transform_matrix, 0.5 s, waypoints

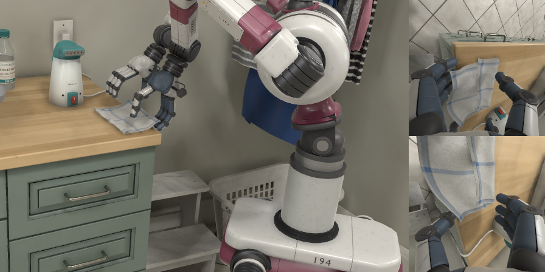R 651 -68 843, 42 42 -80, 57 57 60, 70, tips 0 -45 145, 23 43 147, 0 43 147, -23 43 146. L 540 45 836, 33 33 -88, 62 63 47, 70, tips 0 44 145, 23 -43 147, 0 -43 147, -23 -43 147. Camera 103 1628 1482, 15 -91 -39, -97 -20 10
right matrix: -0.707 0.566 0.424 0.651 0.708 0.566 0.423 -0.068 -0.001 0.599 -0.801 0.843; gripper: 0.070; thumb: 0.000 -0.045 0.145; index: 0.023 0.043 0.147; middle: 0.000 0.043 0.147; ring: -0.023 0.043 0.146
left matrix: -0.709 0.621 0.334 0.540 0.705 0.627 0.331 0.045 -0.003 0.470 -0.882 0.836; gripper: 0.070; thumb: 0.000 0.044 0.145; index: 0.023 -0.043 0.147; middle: 0.000 -0.043 0.147; ring: -0.023 -0.043 0.147

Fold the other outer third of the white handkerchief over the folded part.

right matrix: -0.706 0.569 0.421 0.647 0.708 0.563 0.427 -0.072 0.006 0.599 -0.800 0.839; gripper: 0.053; thumb: 0.000 -0.036 0.145; index: 0.023 0.034 0.147; middle: 0.000 0.033 0.147; ring: -0.023 0.034 0.146
left matrix: -0.709 0.621 0.334 0.535 0.705 0.627 0.332 0.041 -0.004 0.471 -0.882 0.833; gripper: 0.053; thumb: 0.000 0.035 0.145; index: 0.023 -0.034 0.147; middle: 0.000 -0.034 0.147; ring: -0.023 -0.034 0.147
